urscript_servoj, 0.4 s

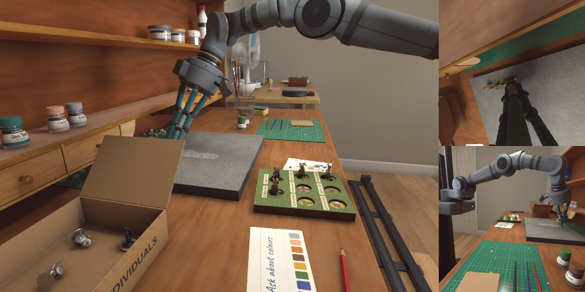R joints 28 -13 62 39 6 77 -69, 791 -111 57, 36 33 -87, 43 -89 -16, 14. Torso joints 604. Base. Camera 489 464 245, 28 -90 -32, -96 -29 -2
servoj([0.4972, -0.2262, 1.0823, 0.6813, 0.0979, 1.3458, -1.2117])
rq_move(226)
set_torso([0.604])
set_base([0.000, 0.000, 0.0000])

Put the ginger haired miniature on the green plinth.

servoj([0.4966, -0.2291, 1.0890, 0.6840, 0.1049, 1.3307, -1.2081])
